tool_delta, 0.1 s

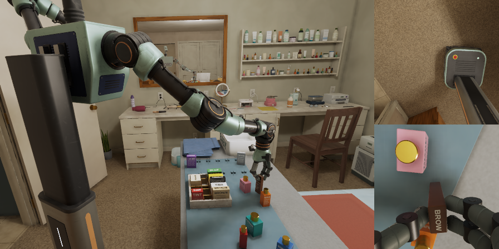R 321 522 812, 1 100 0, 90 -1 43, 13, tips 0 -14 145, 12 15 146, -12 16 146. L -529 91 1219, 0 100 0, 89 0 -46, 126, tips 0 75 145, 12 -74 147, -12 -74 147. Base. Camera 633, -1 30 95, 100 3 0

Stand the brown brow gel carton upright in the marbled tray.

R503494472500500496487t500507497i500494498m500495498 L499500500500500500500 B500500500
